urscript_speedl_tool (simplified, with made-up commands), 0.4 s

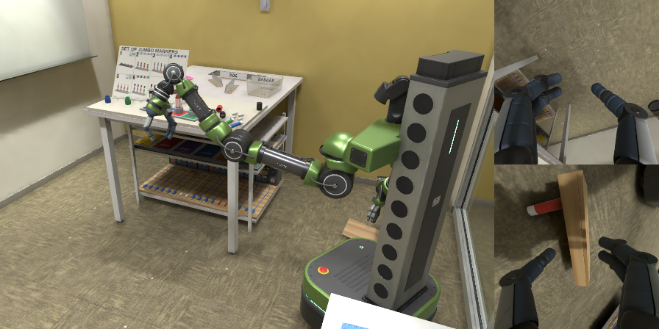R 767 1321 1921, -36 82 -44, -54 -57 -62, 64, tips 0 -41 146, 12 40 147, -12 40 147. L -315 570 1359, 0 100 0, -80 0 -60, 44, tips 0 31 145, 12 -30 146, -12 -30 146. Base. Camera 1437, 1 45 89, 100 -2 0

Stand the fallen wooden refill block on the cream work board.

right: speedl(in_tool([0.001, 0.001, 0.004, -0.06, -0.01, -0.02]), a=5)
right: rq_move(121)
right: set_thumb([0.000, 0.000, 0.000])
right: set_index([0.000, 0.000, 0.000])
right: set_middle([0.000, 0.000, 0.000])
left: speedl(in_tool([0.000, -0.001, -0.001, 0.00, 0.00, 0.00]), a=5)
left: rq_move(167)
left: set_thumb([0.000, 0.000, 0.000])
left: set_index([0.000, 0.000, 0.000])
left: set_middle([0.000, 0.000, 0.000])
set_base([0.000, 0.000, 0.000])
